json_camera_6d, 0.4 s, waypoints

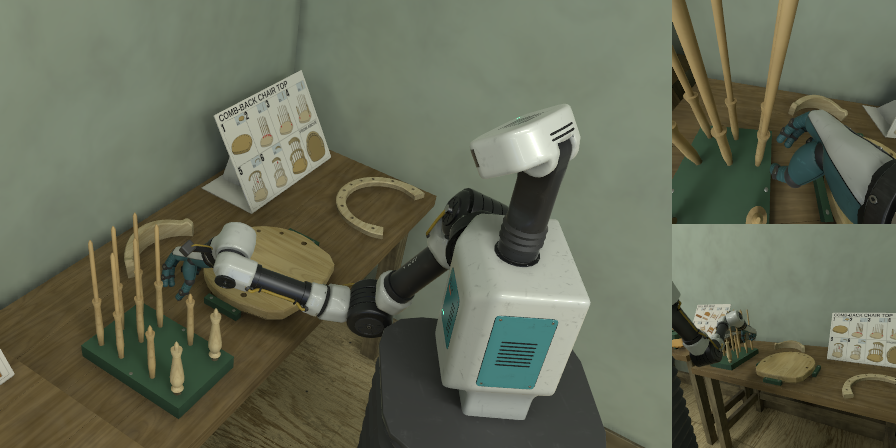R -361 142 1594, -42 83 36, -60 -56 57, 33, tips 15 22 125, 24 70 126, 6 70 125, -10 40 66, -21 39 60. Base. Camera 1244, 12 -79 -60
{"arm": {"position": [-0.361, 0.142, 1.594], "rotation": [-0.675, -0.020, -0.737, -0.604, -0.558, 0.569], "gripper": 0.033, "thumb": [0.015, 0.022, 0.125], "index": [0.024, 0.070, 0.126], "middle": [0.006, 0.070, 0.125], "ring": [-0.010, 0.040, 0.066], "little": [-0.021, 0.039, 0.060]}, "base": [0.000, 0.000, 0.000]}

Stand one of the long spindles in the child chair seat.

{"arm": {"position": [-0.372, 0.150, 1.590], "rotation": [-0.670, -0.027, -0.742, -0.604, -0.563, 0.565], "gripper": 0.031, "thumb": [0.015, 0.024, 0.124], "index": [0.024, 0.070, 0.126], "middle": [0.006, 0.070, 0.125], "ring": [-0.010, 0.040, 0.066], "little": [-0.021, 0.039, 0.060]}, "base": [0.000, 0.000, 0.000]}
